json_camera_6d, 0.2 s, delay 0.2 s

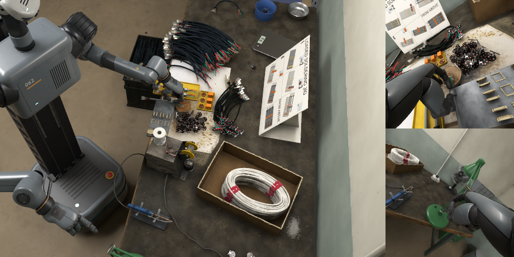R -389 338 1388, 19 63 75, 86 26 -44, 0, tips 35 77 94, 30 110 120, 6 40 64, -13 37 60. L -96 -130 1913, -21 60 77, -98 -11 -19, 4, tips 17 -31 108, 25 -57 109, 6 -45 64, -14 -43 57. Base. Camera 2322, 4 -54 -84
{"right": {"position": [-0.389, 0.338, 1.388], "rotation": [0.473, -0.730, 0.494, 0.861, 0.262, -0.437], "gripper": 0.000, "thumb": [0.035, 0.077, 0.094], "index": [0.030, 0.110, 0.120], "middle": [0.006, 0.040, 0.064], "ring": [-0.013, 0.037, 0.060]}, "left": {"position": [-0.096, -0.130, 1.913], "rotation": [0.030, 0.792, -0.609, -0.977, -0.107, -0.187], "gripper": 0.004, "thumb": [0.017, -0.031, 0.108], "index": [0.025, -0.057, 0.109], "middle": [0.006, -0.045, 0.064], "ring": [-0.014, -0.043, 0.057]}, "base": [0.000, 0.000, 0.000]}

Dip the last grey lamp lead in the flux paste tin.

{"right": {"position": [-0.389, 0.338, 1.388], "rotation": [0.473, -0.729, 0.495, 0.861, 0.261, -0.437], "gripper": 0.000, "thumb": [0.035, 0.077, 0.095], "index": [0.030, 0.110, 0.120], "middle": [0.006, 0.041, 0.065], "ring": [-0.013, 0.037, 0.060]}, "left": {"position": [-0.060, -0.186, 1.932], "rotation": [0.029, 0.787, -0.616, -0.979, -0.102, -0.176], "gripper": 0.001, "thumb": [0.018, -0.039, 0.105], "index": [0.025, -0.050, 0.106], "middle": [0.006, -0.045, 0.064], "ring": [-0.013, -0.043, 0.056]}, "base": [0.000, 0.000, 0.000]}
